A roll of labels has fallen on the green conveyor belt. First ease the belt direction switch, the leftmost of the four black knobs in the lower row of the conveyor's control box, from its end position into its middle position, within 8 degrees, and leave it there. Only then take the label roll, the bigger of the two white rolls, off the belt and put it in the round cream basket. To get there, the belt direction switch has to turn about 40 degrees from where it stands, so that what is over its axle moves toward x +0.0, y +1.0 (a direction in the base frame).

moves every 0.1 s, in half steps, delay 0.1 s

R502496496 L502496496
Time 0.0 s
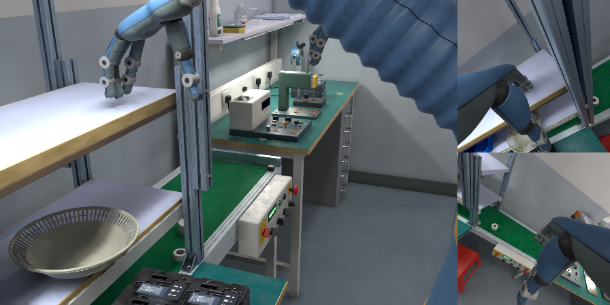C521 R584563615500600500408500539153t526483696i537667699m507668700r478668694e587467510 L455559504500600500592500461154t526517696i537333698m507332700r478331694e508489381

Ri499500500m500497500
Ri496500500m500469498r500484502
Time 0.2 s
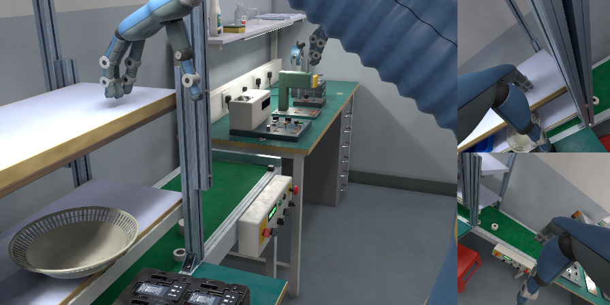C521 R584563614500600500408500539153t526483696i537667699m507667700r478668694e587467510 L455559504500600500592500461154t526517696i537333698m507332700r478331694e508489381

Ri493500499m501430477r500434490 L502498496
Ri491500499m503414440r502406454
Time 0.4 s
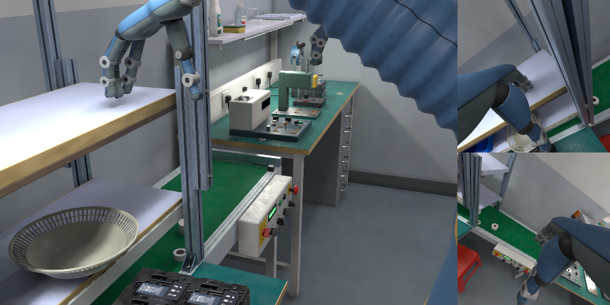C521 R585563614500600500408500539148t526483696i534667698m507648699r478658695e587467510 L455559504500600500592500461154t526517696i537333698m507332700r478331694e508489381

Rm503438433r504421417
Rm503474452r504464426
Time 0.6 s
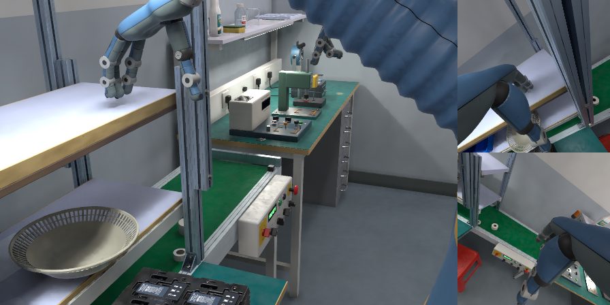C521 R584563615500600500408500539116t526483696i528667698m509582657r479583665e587467510 L455559504500600500592500461154t526517696i537333698m507332700r478331694e508489381

Rm501494481
Rm500498490
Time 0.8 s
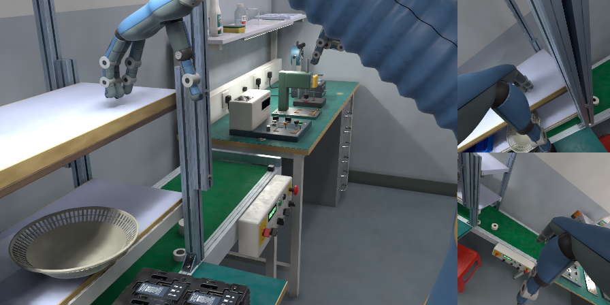C521 R585563614500600500408500539110t526482696i527667697m510570628r482564612e587467510 L455559504500600500592500461154t526517696i537333698m507332700r478331694e508489381

Rm500500493
Rt500502501i500491502
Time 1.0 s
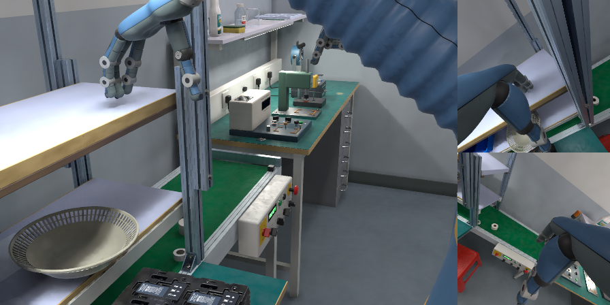C521 R584563614500600500408500539110t526482696i527667697m510569623r482565607e587467510 L455559504500600500592500461154t526517696i537333698m507332700r478331694e508489381

R499508498498504501500t500510502i500482502 L498492487
R494522499495510503500t500511502i500482502 L492484471
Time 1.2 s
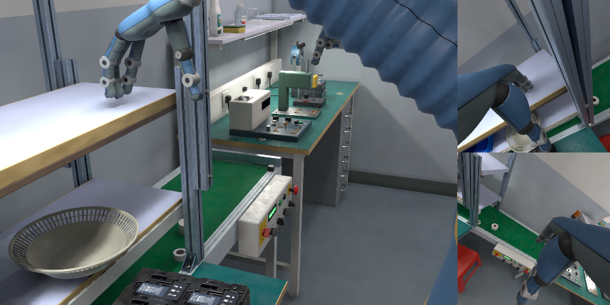C521 R584563615500600500408500540101t527486697i527657700m511570620r482565607e587467510 L455559504500600500592500461154t526517696i537333698m507332700r478331694e508489380

R490548500489518508500t500511501i500487500 L483470446
R485570503484526512500t500511500i500488500 L474456423
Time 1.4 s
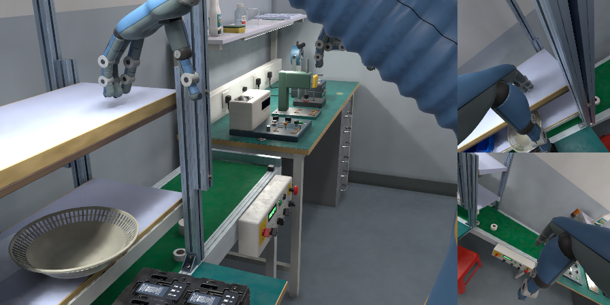C521 R584566615499600498409500542090t527492698i527648700m511570620r482565607e586467511 L454558502500600500592500461154t526517696i537333698m507332700r478331694e508488379

R483592504480532514500t500510500i500489500 L469446402
R482602506479536515500t500510500i500488500 L466440391
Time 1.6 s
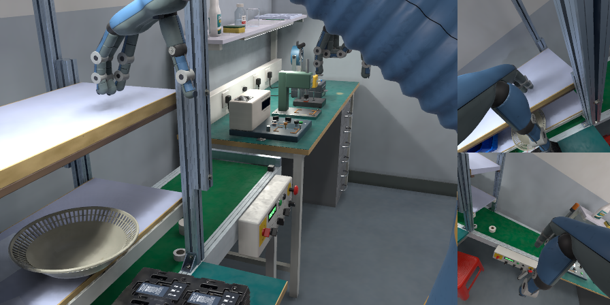C521 R581574615494599491414499552077t527501698i527639700m511570620r482565607e585471516 L451553494499600500592501461154t526517696i537333698m507332700r478331694e506486370

R481608504480538517500t500510500i500488500 L465438385
R482610503480540517500t500510500i500488500 L463436384
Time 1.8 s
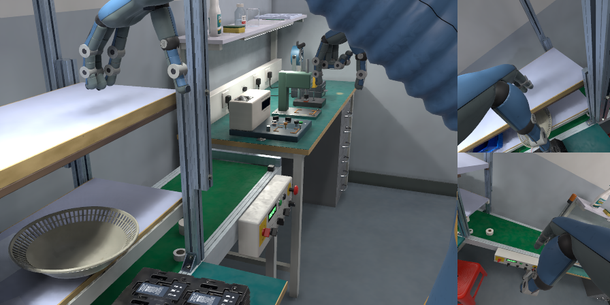C521 R580581615490599486419500558070t527505698i527633700m511570620r482565607e584472518 L449549487499600501592501461154t526517696i537333698m507332700r478331694e506485365

R483610504480540517500t500510500i500488500 L462438382
R485610503477540516500t500509500i500495500 L462438382
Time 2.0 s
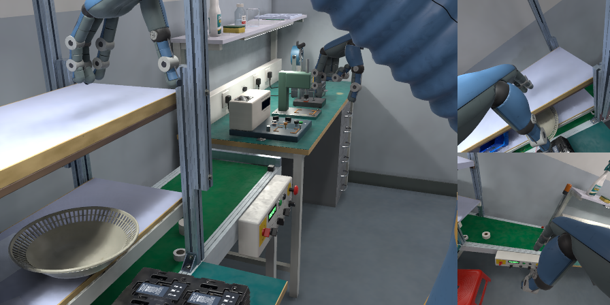C521 R577593616481596480428501570058t527513698i527624700m511570620r482565607e583477526 L445543475499600501592501460154t526517696i537333698m507332700r478331694e505483352

R485610503477540516500t500510500i500495500 L465440385
R484612502479540515500t500510500 L466442391
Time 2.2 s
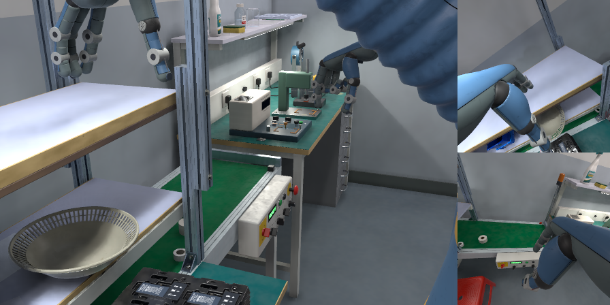C521 R576601616476594476434503575052t527517698i527622700m511570620r482565607e583479528 L443539467499600501592501460154t526517696i537333698m507332700r478331694e505483348

R484612502479540515500t500510500 L473452411
R484612502480540517500t500500499 L481464432
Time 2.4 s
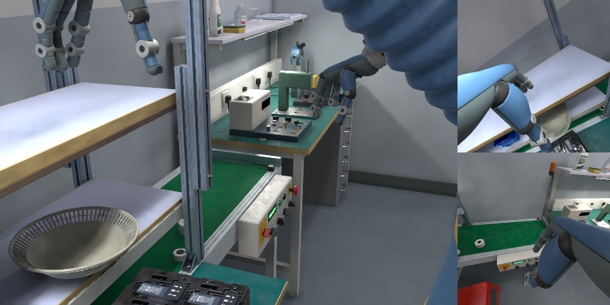C521 R573613616467590472446506584043t527525698i527620700m511570620r482565607e583485537 L439534457499600501592501461154t526517696i537333698m507332700r478331694e506482338

R486612500479540515500t500506499i500490499m500500498r500500497 L491478460
R487612502479540515500i499499500m500501500r500500499 L498488480
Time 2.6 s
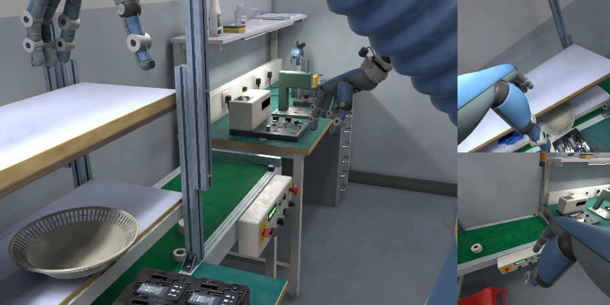C521 R572620616461587470453509588043t527525698i527619700m511570620r482565607e583487540 L438532453500600501592501461154t526517696i537333698m507332700r478331694e506483336

R486612500479540515500t500510499i500493499m500500499r500500498
R486612500479540515500t499502500i499504500m500500501r500500501e498574558
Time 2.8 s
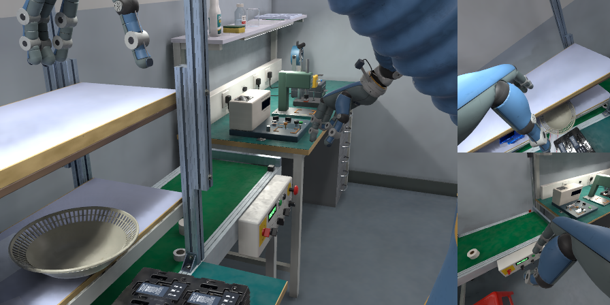C521 R570630617454583469462514592037t527530697i527616700m511570619r482565605e584492545 L438531452500600500592500461154t526517696i537333698m507332700r478331694e506482335

R484612499479540515500t500500501m500500501e496578557
R483612497480540514500e497582554
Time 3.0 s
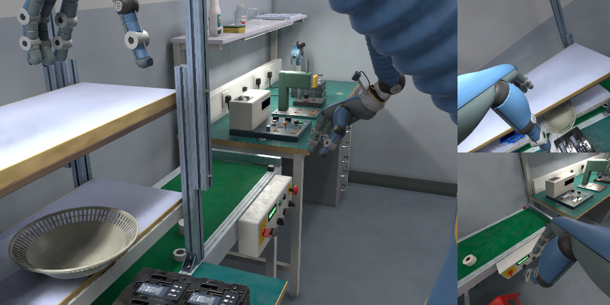C521 R567642617445577469475520595035t526532698i527617699m511570619r482565606e585501554 L438531452500600500592500461154t526517696i537333698m507332700r478331694e506482335

R483612497480540514500e503582552
R483612497479542515500e504586551
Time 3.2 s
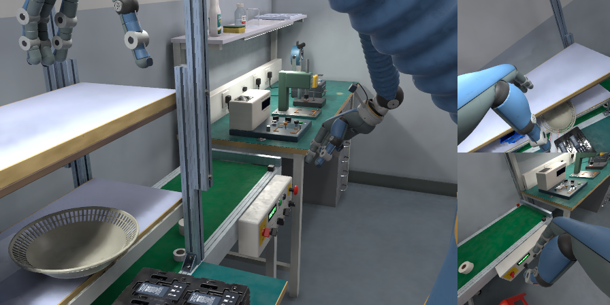C521 R566649617440574470482524595037t527531698i527618700m511570619r482565606e586504556 L438531452500600500592500461154t526517696i537333698m507332700r478331694e506482335

R484612499478542514500e504588546
R482612498478542514500e504590544
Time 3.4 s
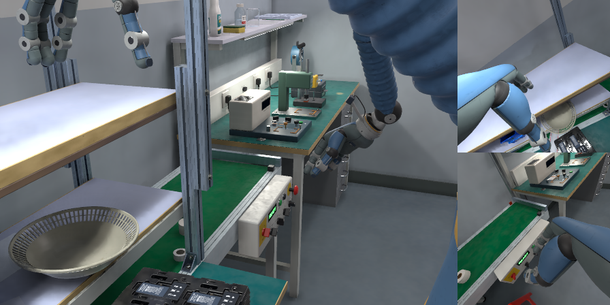C521 R564659617433568472492531595037t527531698i527618700m511570619r482565606e587511561 L438531452500600500592500461154t526517696i537333698m507332700r478331694e506482335

R479612498478540514500e507594541
R479612498478540514500e507594537
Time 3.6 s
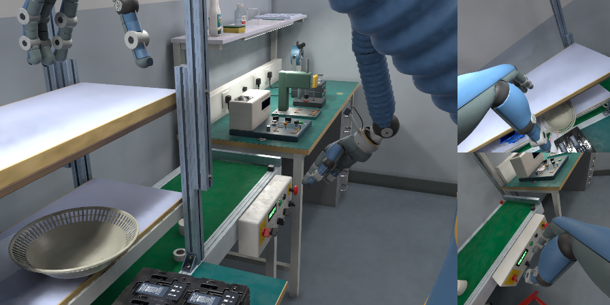C521 R562668617426563476501537593037t527531698i527618700m511570619r482565606e588519566 L438531452500600500592500461154t526517696i537333698m507332700r478331694e506482335

R477610499478540514500e506598533
R476608497478540514500e504598526
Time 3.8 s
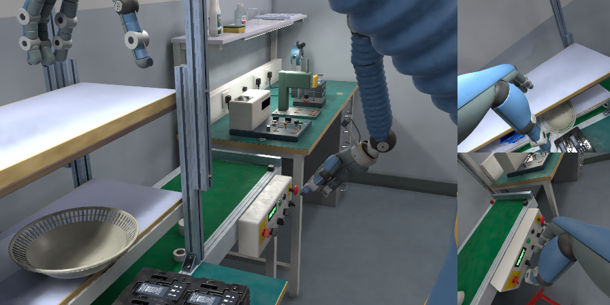C521 R559680618420556481512546588037t527531698i527618700m511570619r482565606e591531571 L438531452500600500592500461154t526517696i537333698m507332700r478331694e506482335

R473610497478540514500e504600522
R470608499478540514500e502600516
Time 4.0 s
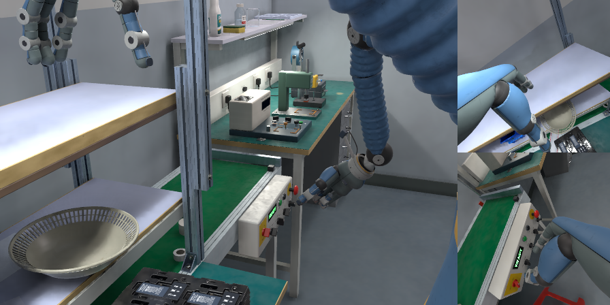C521 R556690618415551487519553583037t527531698i527618700m511570619r482565606e592539574 L438531452500600500592500461154t526517696i537333698m507332700r478331694e506482335

R468606501478540514500e501602512
R467600502478538511500e496596505
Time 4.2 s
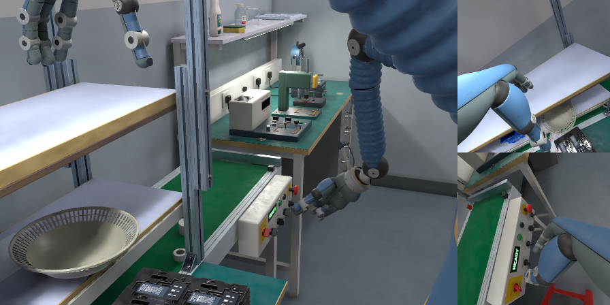C521 R554697619412547491523558578037t527531698i527618700m511570619r482565606e593544575 L438531452500600500592500461154t526517696i537333698m507332700r478331694e506482335

R468580501481532508500e492578499 Le494504519
R476558500486524505500
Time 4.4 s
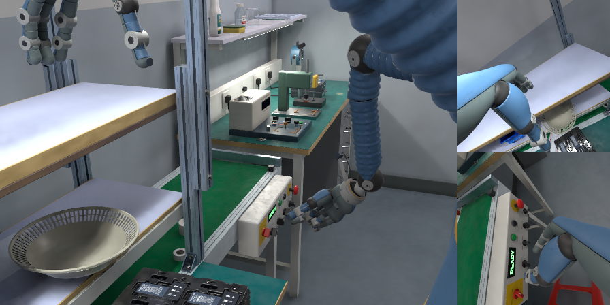C521 R550707619409542499530565570037t527531698i526618700m511570620r482565606e594556576 L438531452500600500592500461154t526517696i537333698m507332700r478331694e506482335

R484532499
hold
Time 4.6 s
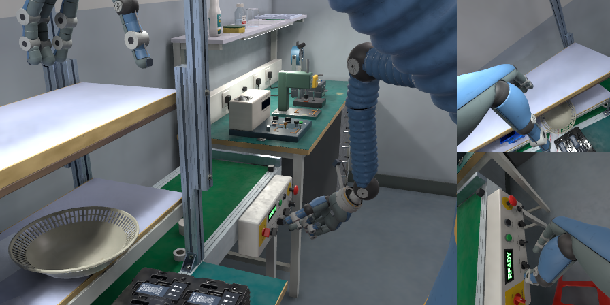C521 R548711620409540503532568566037t527531698i527618700m511570620r482565606e593559576 L438531452500600500592500461154t526517696i537333698m507332700r478331694e506482335

hold
hold
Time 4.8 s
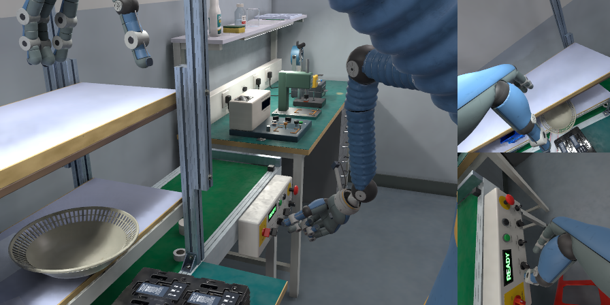C521 R548712620409541503533568566037t527531698i527618700m511570619r482565606e593560576 L438531452500600500592500461154t526517696i537333698m507332700r478331694e506482335

hold
hold
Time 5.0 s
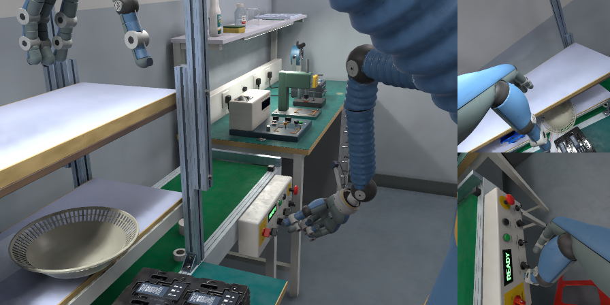C521 R548712620409541503533568566037t527531698i527618700m511570619r482565606e593559576 L438531452500600500592500461154t526517696i537333698m507332700r478331694e506482335

hold
R500492497 L503496493
hold
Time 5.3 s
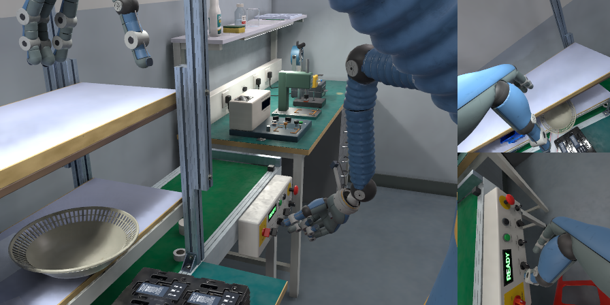C521 R548712620409542503533568566037t527531698i527618700m511570619r482565606e592559576 L438531452500600500592500461154t526517696i537333698m507332700r478331694e506482335

hold
hold
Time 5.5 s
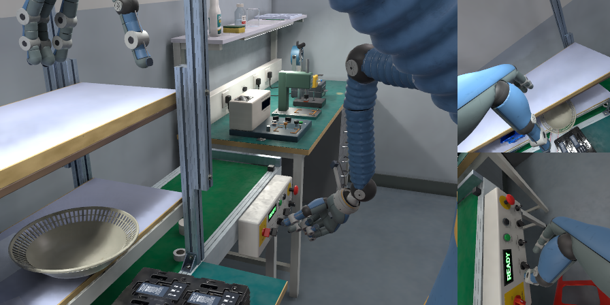C521 R548711620409542503533568566037t527531698i527618700m511570619r482565606e592559576 L438531452500600500592500461154t526517696i537333698m507332700r478331694e506482335

hold
R492502499t500504500i500499500
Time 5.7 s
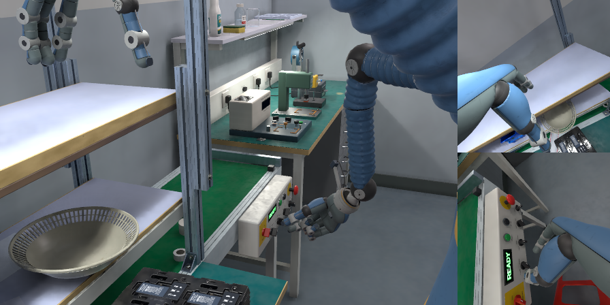C521 R548711620409542503534568566037t527531698i527618700m511570619r482565606e592559576 L438531452500600500592500461154t526517696i537333698m507332700r478331694e506482335

R483506497t500507500i501496500 L502496496
R472512498t499507499i500496500
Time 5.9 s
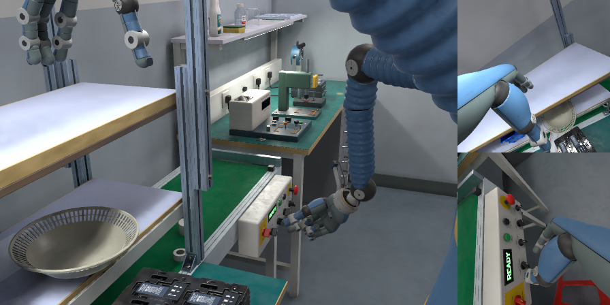C521 R547712620409542503533568566033t527535698i527617700m511570619r482565606e592559575 L438531452500600500592500461154t526517696i537333698m507332700r478331694e506482335

R467514499t499507499i500496500
R463514500t500505500i500496500
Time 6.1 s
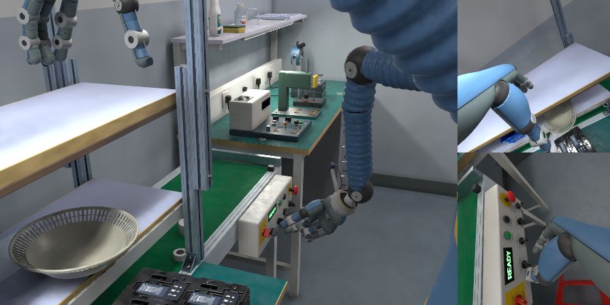C521 R544714620409541503533568566027t526539698i527615700m511570619r482565606e591561575 L438531452500600500592500461154t526517696i537333698m507332700r478331694e506482335

R463516500i500496500
R466514500t500503500i500496500
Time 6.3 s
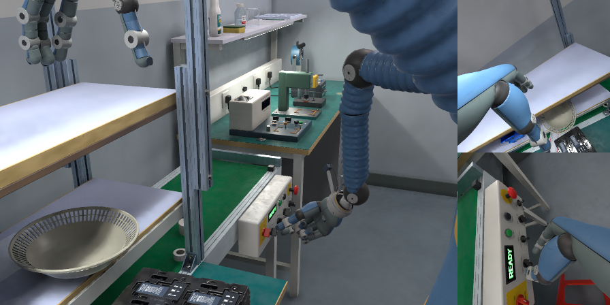C521 R541715620409541503533568566024t526541698i527613700m511570619r482565606e590562574 L438531452500600500592500461154t526517696i537333698m507332700r478331694e506482335

R472512498t500504500i500496500
R482506498i500496500
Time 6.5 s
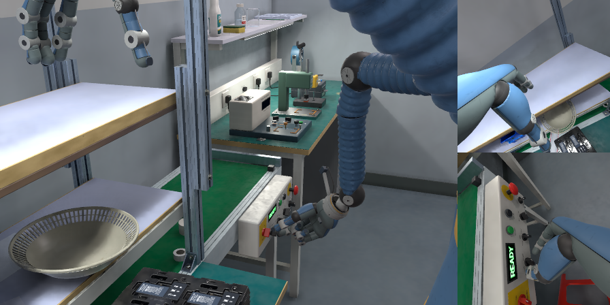C521 R538717620409541503533568566021t526543698i527611700m511570619r482565606e588565573 L438531452500600500592500461154t526517696i537333698m507332700r478331694e506482335

Rt500503500i500496500
Rt500503500i500495500
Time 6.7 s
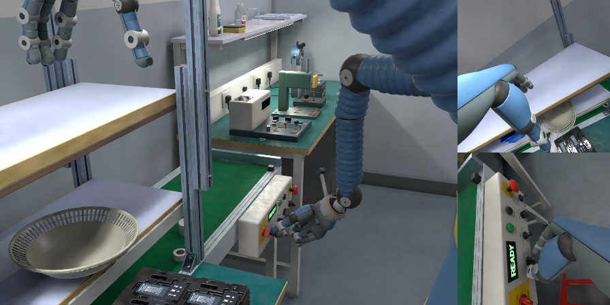C521 R537718620409541503533568566018t527545698i528608700m511570619r482565606e588565572 L438531452500600500592500461154t526517696i537333698m507332700r478331694e506482335

Rt500503500
Rt500504500i501495500
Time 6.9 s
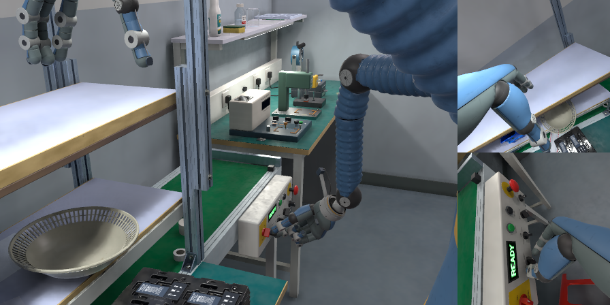C521 R537718620409542503533568566015t527547698i528606700m511570619r482565606e588565572 L438531452500600500592500461154t526517696i537333698m507332700r478331694e506482335

Rt500504500i501495500
Rt500504500i501495500
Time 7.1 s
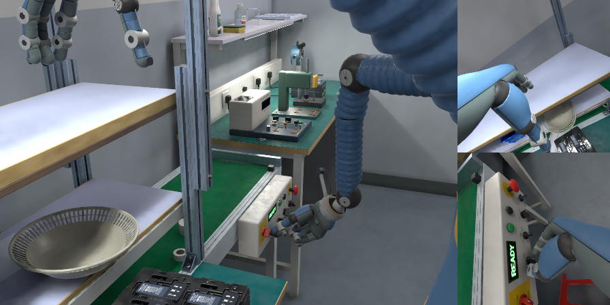C521 R537718620409542503533568566011t527550698i529603700m511570619r482565606e588565572 L438531452500600500592500461154t526517696i537333698m507332700r478331694e506482335

Rt500504500i500495500
Rt500504500i500495500
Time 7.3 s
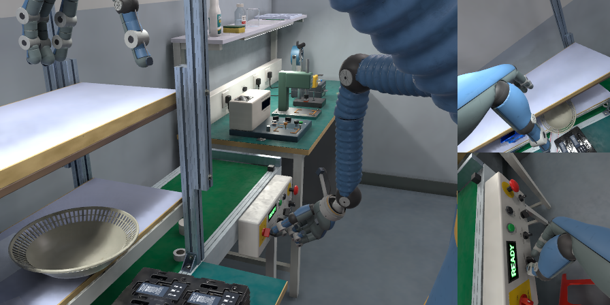C521 R537718620409542503533568566008t527551698i529601700m511570619r482565606e588565572 L438531452500600500592500461154t526517696i537333698m507332700r478331694e506482335

Rt499504500i500495500
Rt499504500i500495500
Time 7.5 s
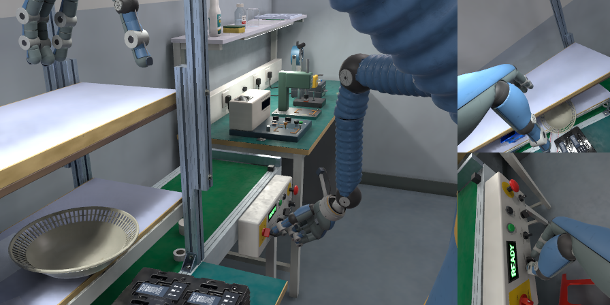C521 R537718620409542503533568566004t527554698i529598700m511570619r482565606e588565572 L438531452500600500592500461154t526517696i537333698m507332700r478331694e506482335

Rt500504500i501495500
Rt500504500i501495500
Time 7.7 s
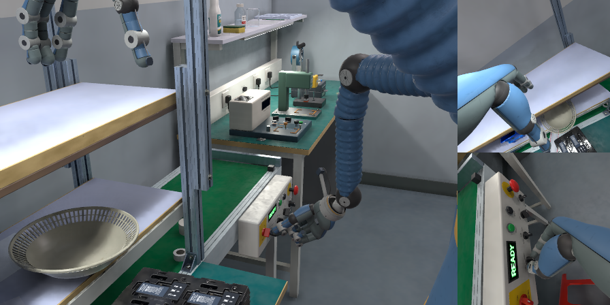C521 R537718620409542503533568566000t526556698i529595700m511570619r482565606e588565572 L438531452500600500592500461154t526517696i537333698m507332700r478331694e506482335

Rt500504500i501495500
R500494497504500499500t500499500i500495500e481510487
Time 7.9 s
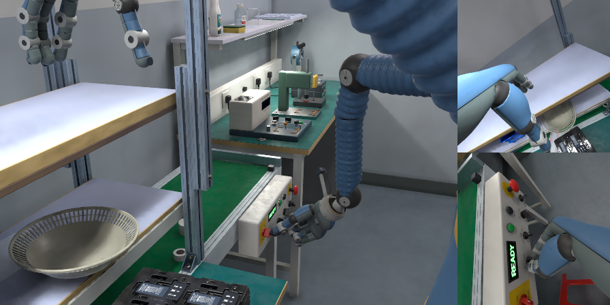C521 R537718620409542503533568566000t526558698i530591700m511570619r482565606e588565572 L438531452500600500592500461154t526517696i537333698m507332700r478331694e506482335

R500494497511500495500t500499500i500494500
R499494496519500492500t501508497i501492497m500500498r500500499
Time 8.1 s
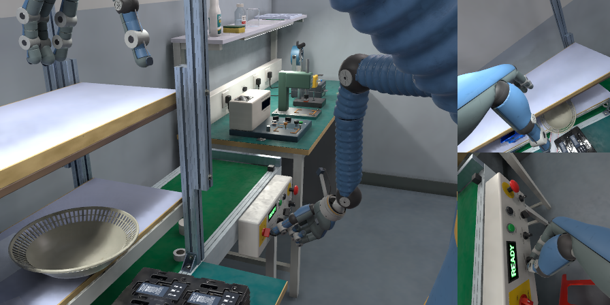C521 R537718620410543504534566567000t526557698i530590701m511570619r482565606e585565571 L438531452500600500592500461154t526517696i537333698m507332700r478331694e506482335

R498492494526502489500t502518495i503485494m500499495r500500495
R497492492531502488500t503525492i504479491
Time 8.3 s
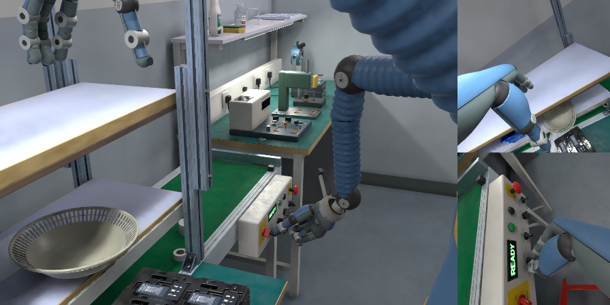C521 R537718620411544506535562570000t527559698i530589700m511570618r482565606e583565569 L438531452500600500592500461154t526517696i537333698m507332700r478331694e506482335

R497492492534502486500t502523493m500500495r500500495
R498494494535502487500m500500495r500500495
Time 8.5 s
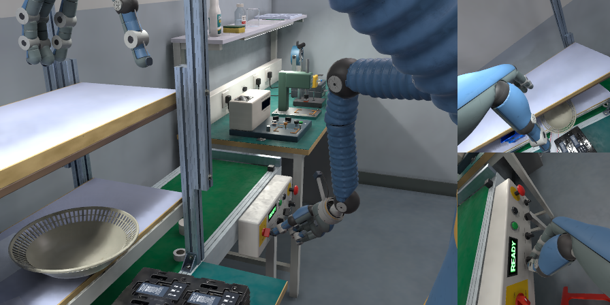C521 R537717620413547510538554575000t527561697i530589700m511569615r482565601e577567565 L438531451500600500592500461154t526517696i537333698m507332700r478331694e506482335

R498494494535502487500t502521493m500500495
R498494494535500487500m500500495r500501496e440548430
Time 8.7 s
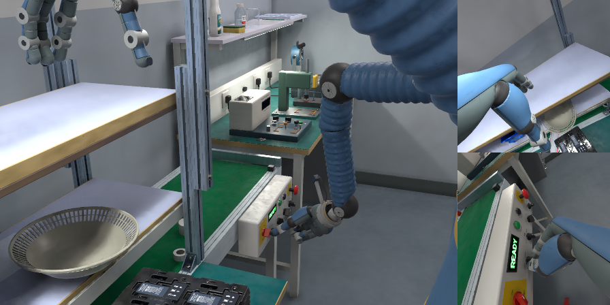C521 R536717620415550516541542581000t526561698i530589700m511570611r482565598e569570557 L438531451500600500592500461154t526517696i537333698m507332700r478331694e506482335

R498494494535500487500m500500495r500501496
R498494494535500487500
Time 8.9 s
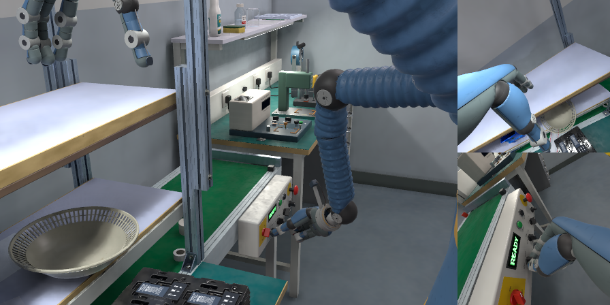C521 R536717619417552521542532585000t526561698i530589700m511570608r482566595e564574551 L438531452500600500592500461154t526517696i537333698m507332700r478331694e506482335

R500496493535502487500m500500495r500501496
R498496494532502487500 L502498496
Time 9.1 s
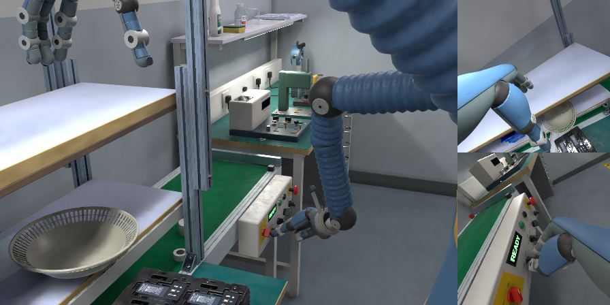C521 R536717619419553525542524587000t526561698i530589700m511570606r482566594e562576548 L438531452500600500592500461154t526517696i537333698m507332700r478331694e506482335

R498496494531502488500m500501497r499502497
R498496494527502490500m500502498r499502498
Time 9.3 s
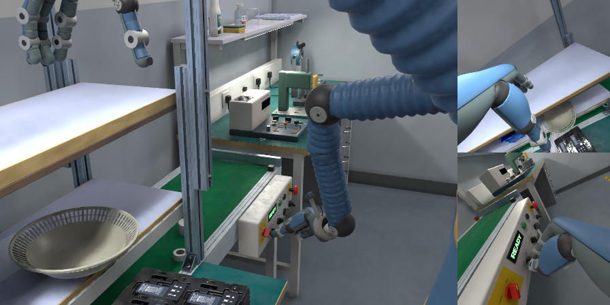C521 R536717619422554532544511589000t526561698i530589700m511570603r482567591e558581541 L438531451500600500592500461154t526517696i537333698m507332700r478331694e506482335

R499496496521500492500
R500496497512500496500
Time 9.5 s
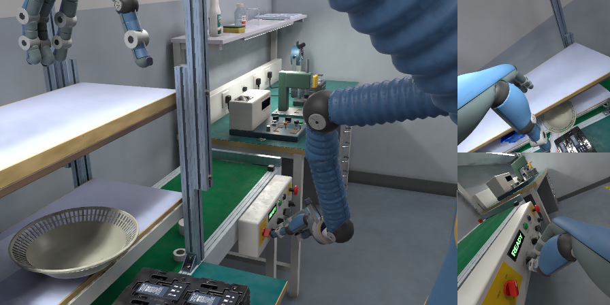C521 R536717619423554535544505590000t526561698i530589700m511571602r481568590e558583539 L438531451500600500592500461154t526517696i537333698m507332700r478331694e506482335

hold
Rt502519494i503481493m500500499r500501500
